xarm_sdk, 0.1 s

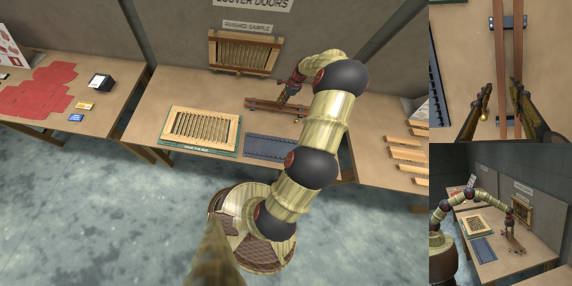R 736 -117 84, 0 1 -100, 100 0 0, 42. Base. Head 11 66. Camera 39 201 851, 40 8 -92, 19 -98 0
arm.set_servo_cartesian([735.9, -117.3, 83.6, 179.8, -0.3, 90.0])
arm.set_gripper_position(273)
base.move(0.0, 0.0, 0.0)
head.move(10.7, 65.9)

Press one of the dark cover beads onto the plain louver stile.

arm.set_servo_cartesian([736.8, -116.3, 67.9, 179.8, -0.3, 90.0])
